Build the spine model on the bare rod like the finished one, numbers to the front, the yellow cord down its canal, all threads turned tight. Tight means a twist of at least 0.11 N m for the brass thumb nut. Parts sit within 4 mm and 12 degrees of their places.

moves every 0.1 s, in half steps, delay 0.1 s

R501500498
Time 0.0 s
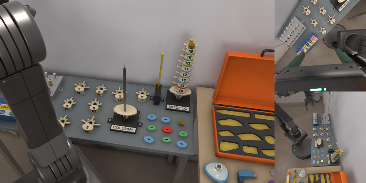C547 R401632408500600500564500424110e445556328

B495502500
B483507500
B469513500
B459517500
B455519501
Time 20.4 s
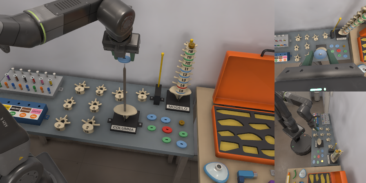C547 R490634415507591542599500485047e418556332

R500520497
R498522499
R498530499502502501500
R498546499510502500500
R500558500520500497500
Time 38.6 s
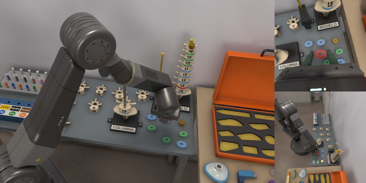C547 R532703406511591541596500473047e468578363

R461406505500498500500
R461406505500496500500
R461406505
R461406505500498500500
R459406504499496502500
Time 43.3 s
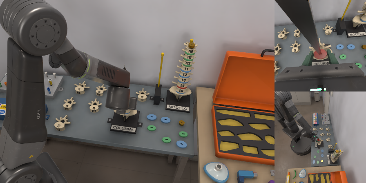C547 R490695415509580559599500485047e446565357

hold
R500500500
hold
hold
R498498499
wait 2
R495494484
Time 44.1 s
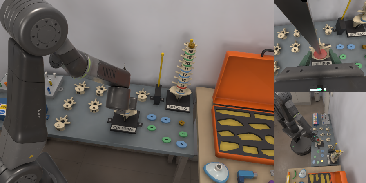C547 R490696415508580559599501485059e446566357

R493490467
R485484453
R475480450499500502500
R449482481494498505500
R423490519491496508505
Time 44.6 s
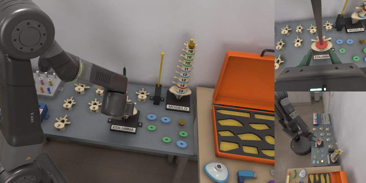C547 R486692405508581559599502485059e442562350

R412498546488494509500
R413506557485496509500
R422514566487498507500
R429524569485498506500
R438532574484498505500
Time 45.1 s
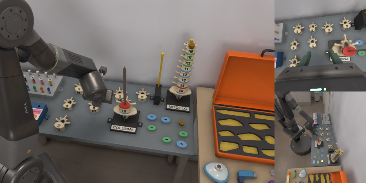C547 R463694420500588548599507488064e430561355

R446536577485500503500
R447538575486502502500
R447538575484504501500
R447536575483506499500
R445536574484508498500
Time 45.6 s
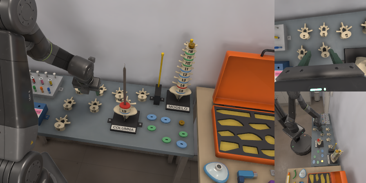C547 R447704441499594533599506486064e424569377

R446534570487508497500
R450530565487508497500
R457524555488508499500
R466520544491508498500
R477512530494506498500
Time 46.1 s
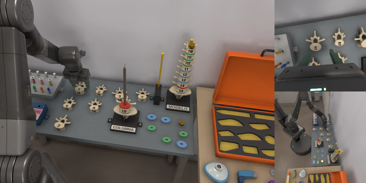C547 R433713459503598520598501478064e415580395

R483508519496504499500
R491504508
hold
hold
hold
hold
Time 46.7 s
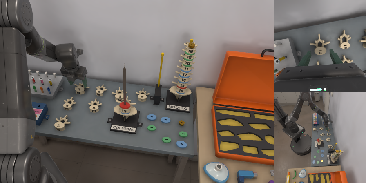C547 R430715463504598517597500476064e412584399

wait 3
R501498498
hold
hold
R500498497
R500502497
R501520498
R500540500
R500544500
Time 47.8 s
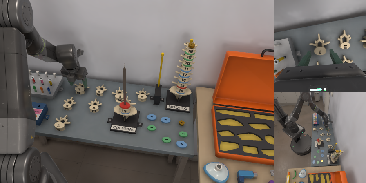C547 R431717463504598517597500476064e412585400

R500538500
R500526497
R500512497
R500504497
hold
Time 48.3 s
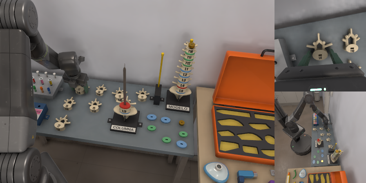C547 R431726463504598517597500476064e412590406

hold
R501498498500500500482
hold
R500498497
hold
hold
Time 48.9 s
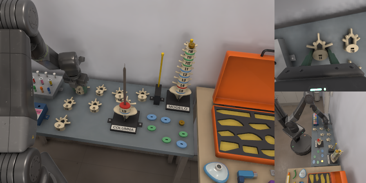C547 R431726463504599517597500476050e412590406

hold
R501498498500500500496
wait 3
R498478499
R501458496
R513440487
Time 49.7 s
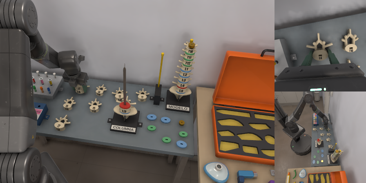C547 R431723463504599517597500476050e412589405

R527426478
R539418469
R547416465500498500500
R549416462
R550418461500498500500
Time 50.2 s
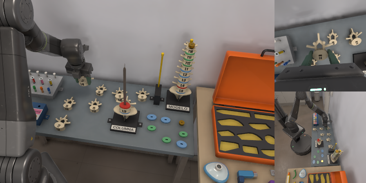C547 R440702456504598517597500477050e417577390

R550418461500498500500
R550418461500498500500
R549418462500498500500
R551418463500498500500
R551418463500498500500
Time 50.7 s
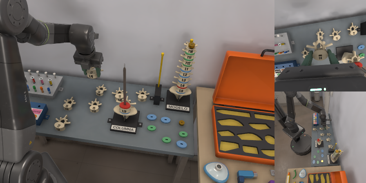C547 R454680446503598517598501479050e422566371

R550418461
R551418463498498499500
R551418463498496499500
R550416465
R550416465501498498500
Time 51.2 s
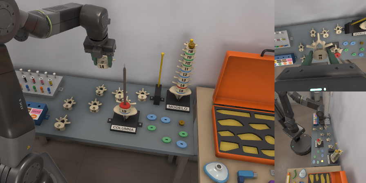C547 R469657436503598517598500481050e423560356

R552420462
R554426456498498499500
R553434450498498499500
R547444448500498500500
R539458452500498500500
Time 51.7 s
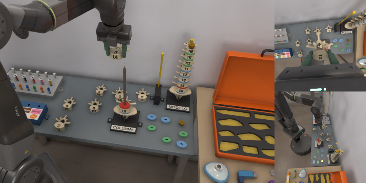C547 R483637425503598517599500483050e424558346

R532470459
R523480470498498499500
R516488479
R506494489500500500500
hold
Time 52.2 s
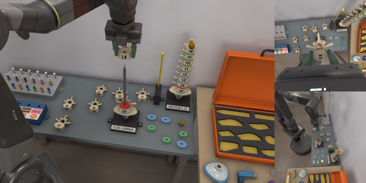C547 R490631416503599517599500485050e424558342

hold
hold
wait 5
R498512493
R496526489
R497526490
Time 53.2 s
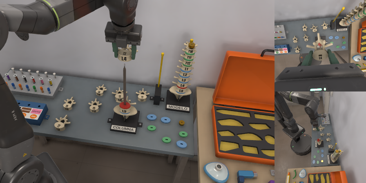C547 R490633416503599517599500484050e424558342

R498522493
R498520496
R498520499503500500500
R500526500507500498500
R498534499511500499500
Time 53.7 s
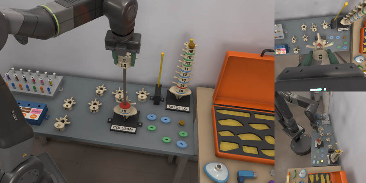C547 R490639415503598518599500485050e424558342

R498538499522500497500
R500538500532500494500
R500538500536500492500
R499538502535500494500
R499540502535500494500
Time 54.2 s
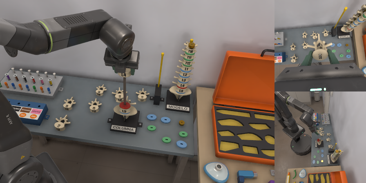C547 R490650415507590544599500485050e421557337

R500544500534500496500
R501566498521500496500
R500592497507500498500
R498604499
R498602499
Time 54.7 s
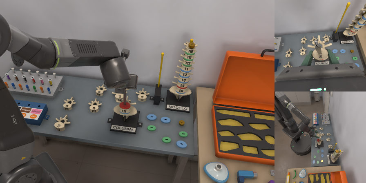C547 R490669415510579561599500485050e426558340

R498590499
R498576499
R500558497
R500542497
R498524499
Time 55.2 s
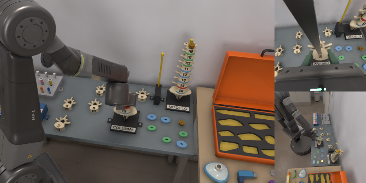C547 R490690415510579561599500485050e442563353

R498512499500500500512
hold
hold
hold
hold
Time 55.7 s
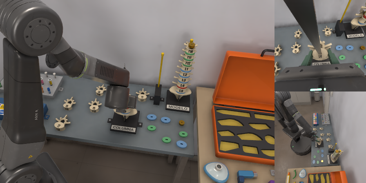C547 R490693415510579561599500485061e444564355

hold
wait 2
R495494484
R494490465
R496484446
R504486435497498500500
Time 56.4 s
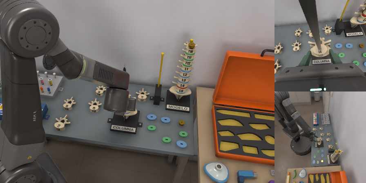C547 R489692410510579561599500485062e443564353

R532504449490494503500
R565524472485490503495
R586534496485488503500
R590534514486490502500
R578540533487492500500
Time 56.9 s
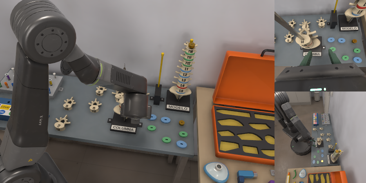C547 R504696402503585553600501493057e452566352

R566548548489494501500
R550554559490498500500
R535556562491500498500
R523546555494500498500
R514536544497500498500
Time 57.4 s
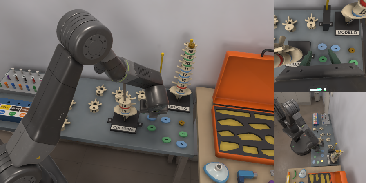C547 R519710417500590544600501496057e468580367

R508524529497500498500
R503514520
R501506508
hold
hold
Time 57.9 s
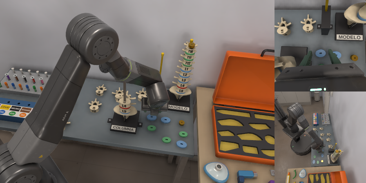C547 R521715423501591542600500496057e471586375

hold
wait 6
R500520500
R499540502
R499546502
R498538499
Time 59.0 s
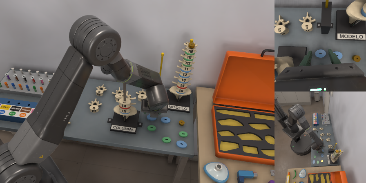C547 R521720423501591542600500497057e473589376

R498526499
R498512499
R498504499
hold
R498498499500500500487
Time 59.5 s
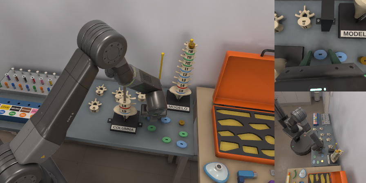C547 R521726423501591542600500496057e476593378

R498498499
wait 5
R498498499500500500496
hold
hold
R500486500
R500470500
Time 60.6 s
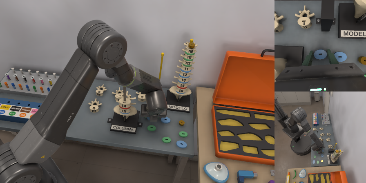C547 R521726423501591542600500496047e476593378

R502442497500502500500
R505418494
R507402490499504502500
R510394490499506504500
R502390491499506504500
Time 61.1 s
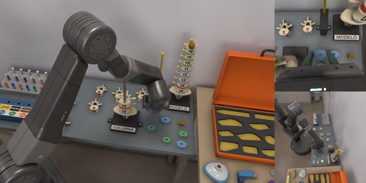C547 R523709422502591542600501494047e468583372

R492390494500504503500
R481392498502502501500
R474392500502502501500
R469394501502502501500
R467394500502502501500
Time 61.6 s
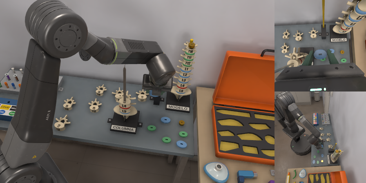C547 R520679421501591542599503490047e453569360

R464396500502502501500
R462396501
R456398499500502500500
R448404495
R440414489501502498500
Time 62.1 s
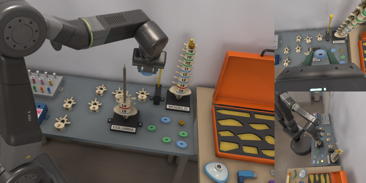C547 R510650421502590543599504488047e436561349

R437426484500504497500
R437448480500504497500
R445468480498502496500
R458484485
R473494489498502499500
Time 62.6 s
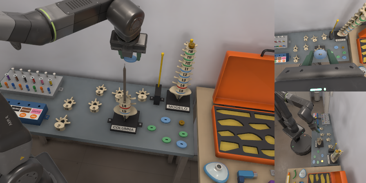C547 R494632417506590542599500485047e420557335

R486500495
hold
hold
hold
hold
hold
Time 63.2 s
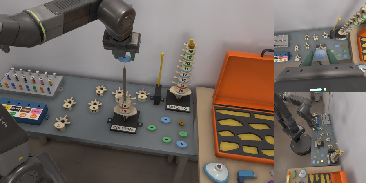C547 R490632415507591542599500485047e417556332

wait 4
R498510499
R498520499502498501500
R497522500
R500520500
R498518499
R498520499
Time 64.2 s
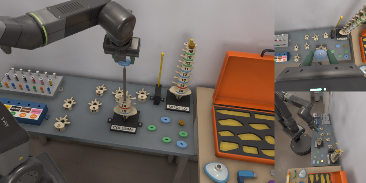C547 R490637415506590542599501485047e418556333

R500532500504500498500
R500544500510500497500
R500558500520500497500
R500572497525500497500
R500584497521500496500
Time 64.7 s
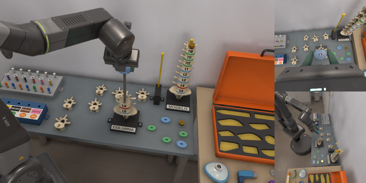C547 R490647416507587550599500486047e420556334

R500590497514500498500
R498594499
R500592500501500498500
R498582499
R498570499
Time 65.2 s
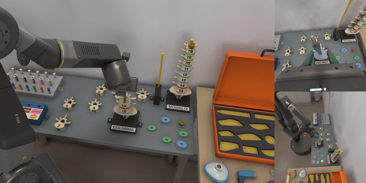C547 R490672415508580559599500486047e430559344

R498554499
R501538498
R500522497
R498510499500500500512
hold
